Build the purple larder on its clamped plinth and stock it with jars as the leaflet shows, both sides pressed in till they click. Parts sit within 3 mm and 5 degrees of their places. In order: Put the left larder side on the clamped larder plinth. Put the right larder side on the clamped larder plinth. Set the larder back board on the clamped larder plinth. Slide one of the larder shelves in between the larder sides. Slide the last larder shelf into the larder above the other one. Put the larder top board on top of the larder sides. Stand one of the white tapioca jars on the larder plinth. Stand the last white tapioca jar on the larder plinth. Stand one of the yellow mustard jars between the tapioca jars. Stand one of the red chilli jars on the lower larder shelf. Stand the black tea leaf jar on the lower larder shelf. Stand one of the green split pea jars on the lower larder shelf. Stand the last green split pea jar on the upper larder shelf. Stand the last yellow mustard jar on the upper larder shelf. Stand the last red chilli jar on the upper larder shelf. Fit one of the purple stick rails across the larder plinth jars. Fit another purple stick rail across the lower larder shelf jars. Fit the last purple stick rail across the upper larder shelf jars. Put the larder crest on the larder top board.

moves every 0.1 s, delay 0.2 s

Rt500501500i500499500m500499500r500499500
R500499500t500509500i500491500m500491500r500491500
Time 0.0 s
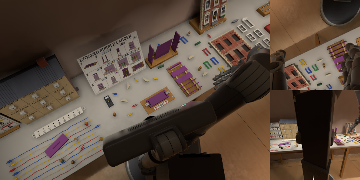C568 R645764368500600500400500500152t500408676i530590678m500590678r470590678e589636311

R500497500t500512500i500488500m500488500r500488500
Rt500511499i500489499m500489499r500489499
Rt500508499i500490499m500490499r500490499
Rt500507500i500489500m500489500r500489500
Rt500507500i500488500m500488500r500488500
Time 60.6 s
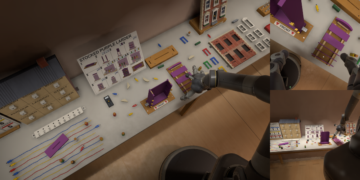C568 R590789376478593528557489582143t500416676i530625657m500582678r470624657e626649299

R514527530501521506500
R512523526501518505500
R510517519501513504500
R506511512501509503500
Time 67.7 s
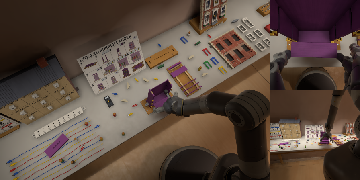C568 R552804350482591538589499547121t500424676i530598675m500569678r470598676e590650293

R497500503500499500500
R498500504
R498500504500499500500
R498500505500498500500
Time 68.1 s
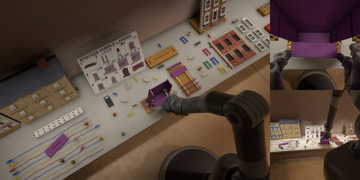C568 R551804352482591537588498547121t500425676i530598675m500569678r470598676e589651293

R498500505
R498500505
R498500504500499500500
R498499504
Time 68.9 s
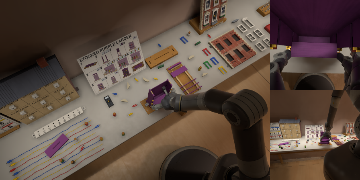C568 R550804356481591537587498550121t500425676i530598675m500569678r470598676e589652295

Rt500505501i500500499m500493501r500500499
Rt500499500i500500501m500501500r500500501
Rt500498500i500499501m500502500r500500501
Rt500497500i500499501m500503500r500499501
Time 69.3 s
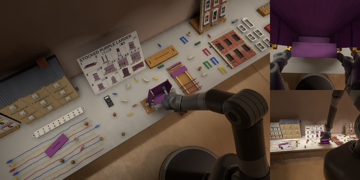C568 R549804356480591537587498550123t500424676i530599675m500570678r470599675e589652295

Rt500496501i500494503m500504500
Rt500492500i500508495m500510500r500512492
Rt500494500i500524484r500519489
Rt500498500i500534475r500527482
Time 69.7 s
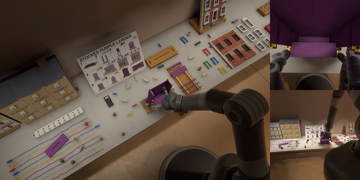C568 R550804356480590538587498549130t500420676i530594678m500573678r470593679e589652295

Rt500501500i500528478r500518487
R500500500499499500500i500515487r500511491
Ri500505495r500506495
R501501499r500506495
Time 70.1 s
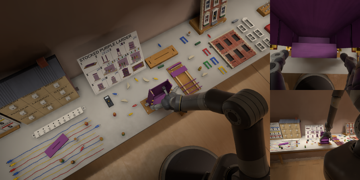C568 R549804356480591537587498550142t500416676i530623659m500581678r470614666e589652295

R504501495
R509500490
R514500491500499501500r500505496
R517500497r500505496
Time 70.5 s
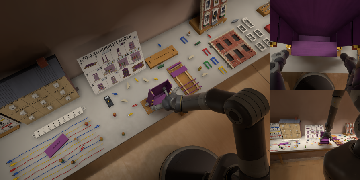C568 R550804354480591537586499550141t500417676i530622659m500581678r470615665e590652295

R523501506499500501500r500505496
R528501515r500505496
R529500517r500505496
R526500516r500505495
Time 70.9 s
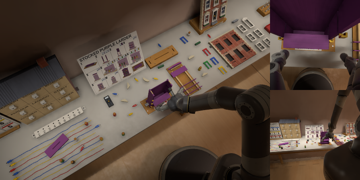C568 R559804354479591537586500551141t500417676i530622659m500581678r470619662e600651298

R516500513
R506500511
R499500510
R496500509
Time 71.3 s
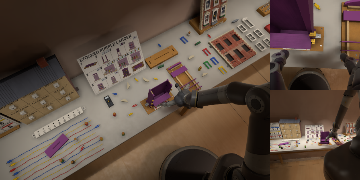C568 R569804361478591536586500551141t500417676i530622659m500581678r470623658e609652302

R495499510
R495500510
R495500509
R496500509
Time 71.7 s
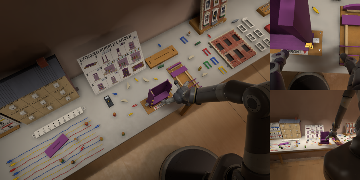C568 R567804366478591536586500551141t500417676i530622659m500581678r470624657e607653303

R497500506
R499499501
R502498496
R505496492
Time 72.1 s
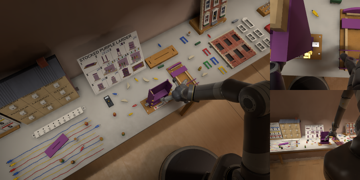C568 R565804368479591536586500551141t500417676i530622659m500581678r470624657e605654304

R508494488
R509492485
R508493487
R505496491
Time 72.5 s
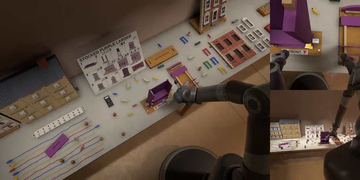C568 R568802364479591536586500551141t500417676i530622659m500581678r470624657e607652302

R502498495
hold
hold
hold
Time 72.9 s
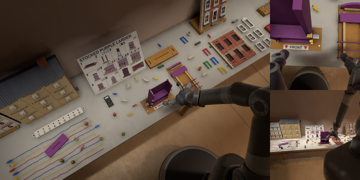C568 R570800361479591536586500551141t500417676i530622659m500581678r470624657e610649299

R508500504t500495500m500504500
R517500508
R528501513
R535501519500500499500m500501500
R536501525
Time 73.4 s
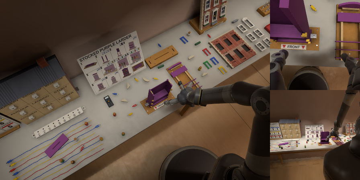C568 R573800362479591536586500551148t500413676i530622659m500584678r470624657e613649300

R533502530501501499500
R526504535
R517504539
R506505543500500500500
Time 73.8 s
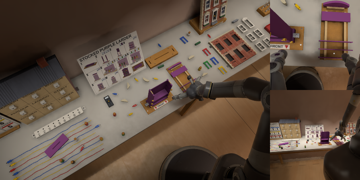C568 R589801373480591537586499550150t500412676i530622659m500585678r470624657e623652303

R498506546
R493506545
R490505541
R491503531501500500500e493518514
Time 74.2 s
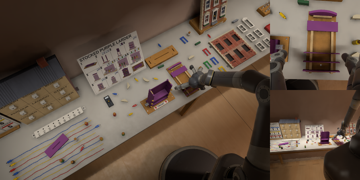C568 R593804394480591537587499550151t500412676i530622659m500585678r470624657e621662313

R494502520e499512509
R498501509e499505504
R499500502e499501501
Re500500499
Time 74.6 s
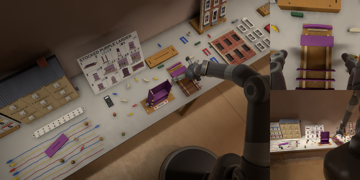C568 R590805406480591537586499550151t500412676i530622659m500585678r470624657e619668318

hold
R500500500
R498505503
R496511506
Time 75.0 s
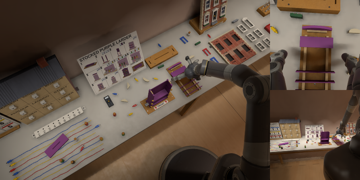C568 R589805407480591537586499550151t500412676i530622659m500585678r470624657e619668318

R494517510
R493520512
R494520510
R496517507
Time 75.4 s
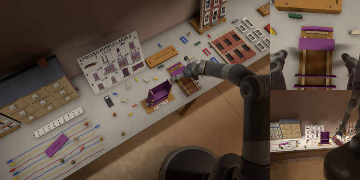C568 R588811410480591537586499550151t500412676i530622659m500585678r470624657e617675322

R498513504
R499510502
R499506500
R499502500
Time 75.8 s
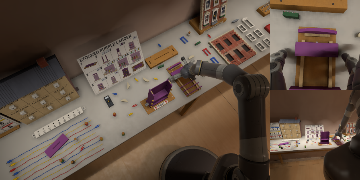C568 R586818413480591537586499550151t500412676i530622659m500585678r470624657e616681325

hold
hold
Rt500504500i500503498m500496500
Rt500511500m500488500
Rt500511500m500488500
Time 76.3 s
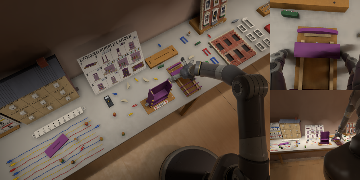C568 R586819413480591537586498550150t500412676i530622659m500585678r470624657e616681325

Rt500510499m500489500
Rt500507499m500496500
Rt500505499m500495500
Rt500496501i500499501m500495501r500500501
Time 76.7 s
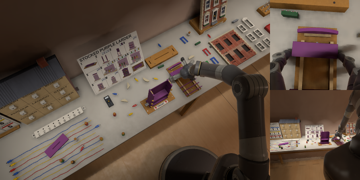C568 R586819413480591537586498550127t500423677i530624657m500573678r470624657e616681325

Rt500501502i500494505m500486502r500496504
Rt500508503i500493506m500478502r500493506
Rt500513503i500492506r500493506
Rt500518502i500492506m500479500r500492506
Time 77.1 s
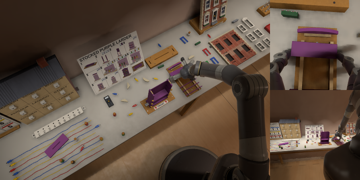C568 R586819413480591537586498550124t500421676i530623658m500569679r470624657e616681325

Ri500492506r500492506
Ri500492505r500492506
Ri500492505m500477500r500492505
Rt500515502i500492505m500476500r500492505
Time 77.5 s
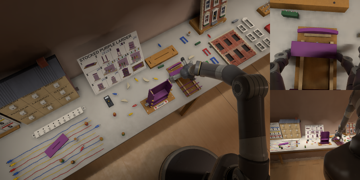C568 R586819413480591537586499550121t500423677i530614666m500568679r470615665e616681325

Ri500492505r500492505
Ri500492505r500492505
Ri500492504r500492504
R500499500
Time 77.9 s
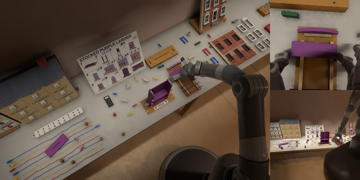C568 R586819413480591537586499550121t500424677i530604672m500568678r470605671e616681325

R500493499
R500485499t500514502i500497501r500497501
R501483499
R501485499
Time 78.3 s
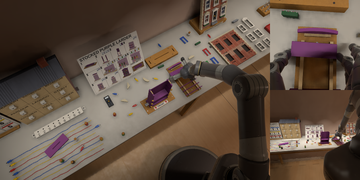C568 R586818413480591537586499550121t500424677i530597675m500568678r470597675e616680325

R500491500
hold
hold
R501500500
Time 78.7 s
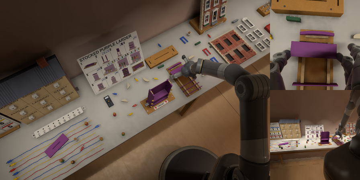C568 R586812413480591537586498550121t500423676i530594676m500567678r470595676e615676322

hold
hold
R501496491
R502491481
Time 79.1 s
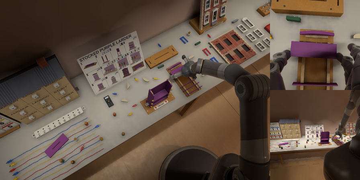C568 R586812413480591537586498550121t500423676i530594676m500567678r470595676e615676322

R504485468
R506481457
R507477451
R507476448
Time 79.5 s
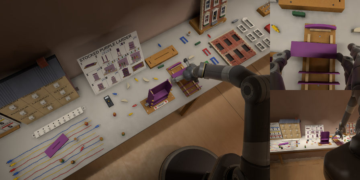C568 R587807402480590538586498550121t500423676i530594676m500567678r470595676e617669318

R507477446499501500500
R504477447
R497479452
R489483456
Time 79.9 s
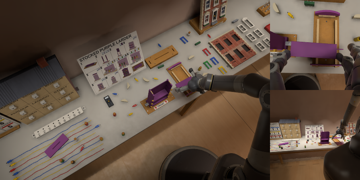C568 R590797379480590538587498549121t500423676i530594676m500567678r470595676e622653304

R478487462499500499500
R471490468
R466494475
R465497482
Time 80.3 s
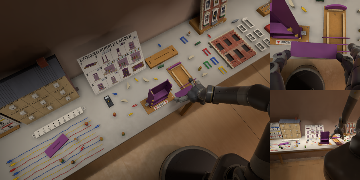C568 R581789359481590538587497549121t500423676i530594676m500567678r470595676e615641287

R464498486
R464499488
R465499488
R468500490
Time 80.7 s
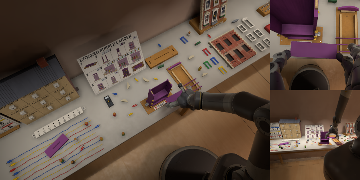C568 R566788352481591538587498549121t500423676i530594676m500567678r470595676e601640281

R475500492
R483500495
Rt500516502m500478500r500499500
R499500500
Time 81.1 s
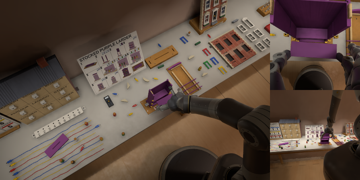C568 R555788349481591538587498549121t500423676i530594676m500567678r470595676e592640277

hold
hold
hold
R499500502
R497500504
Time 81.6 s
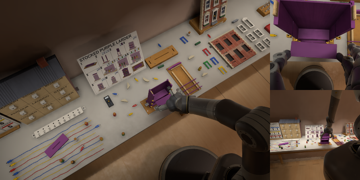C568 R554788349481591538587498549121t500423676i530594676m500568678r470594676e590641277

R497500504500500501500
R497500504
R498499504
R497499504
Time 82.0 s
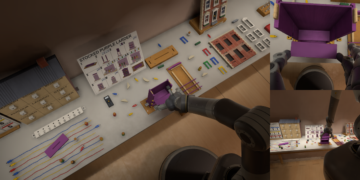C568 R553788350481591538587498549121t500423676i530594676m500568678r470594676e590641278

R496500503
R497500503
R498500504501499500500
R498500504
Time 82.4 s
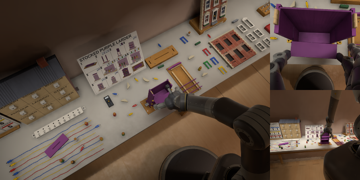C568 R552788352480591538587498549121t500423676i530594676m500568678r470594676e589642278

R498500505500499500500
R498500505500498500500
R498500504
R499499504500499500500
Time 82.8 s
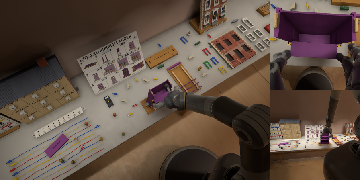C568 R551788354480590538586498550121t500423676i530594676m500568678r470594676e589642279

R498499504
R498500504500499500500
hold
hold
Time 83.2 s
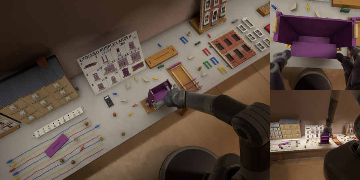C568 R550788356479590537585498552121t500423676i530594676m500568678r470594676e589643281

hold
hold
Rt500512502m500482501
Rt500505501m500493501
